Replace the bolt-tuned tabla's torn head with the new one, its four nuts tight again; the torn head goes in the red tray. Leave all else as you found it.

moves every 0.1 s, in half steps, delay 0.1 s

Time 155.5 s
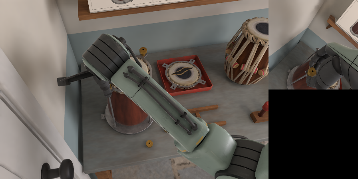C552 R475626351501600500476500597031t519531648i531580650m508581650r487549580e551605279

R498500501498428501500
R500500500499426503500
R503498501499430503500
R503498501499456503500
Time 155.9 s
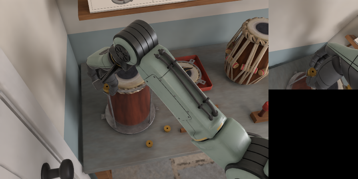C552 R475626351501600500428501569031t519531648i531580650m508581650r487549580e557606282

hold
R499500498500498500500
hold
R500500500m500499500
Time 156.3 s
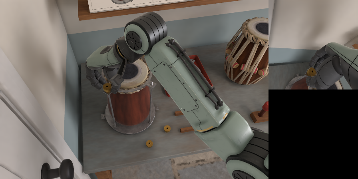C552 R475626351500600500415500553031t519531648i531580650m508581650r487549580e558606284

Rt501503500i500496500m500496500
hold
Rt500503500i500496500m500496500
Rt500503500i500496500m500496500
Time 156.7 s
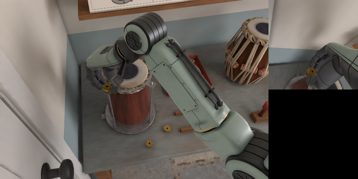C552 R475626351500600500416500554026t519533648i531577650m508578650r487549580e558606284

Ri500496500m500496500
Rt500498500i500496500m500496500
Rt500499500i499500500m500501500
Rt501509498i499496498m500497498r500500499
Rt502520495i498492497m500492496r500500496
